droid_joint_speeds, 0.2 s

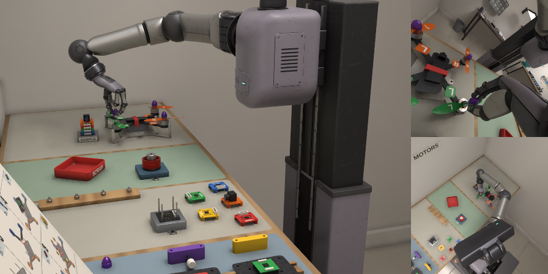R joints 89 76 77 73 -67 -108 -148, 358 -430 98, 0 0 -100, -81 58 0, 12, tips 13 25 104, 20 49 106, 5 50 105, -8 35 49. Torso joints 796. Base. Camera 571 1147 523, -28 -91 -31, -95 30 -1

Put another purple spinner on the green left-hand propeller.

[-0.01, -0.01, -0.03, -0.01, 0.01, 0.03, -0.02, 0.99, 0.000, 0.000, 0.000, 0.000, 0.005, 0.000, 0.000, 0.000, 0.000, 0.000, 0.000, 0.008, 0.000, 0.000, 0.000, 0.00]
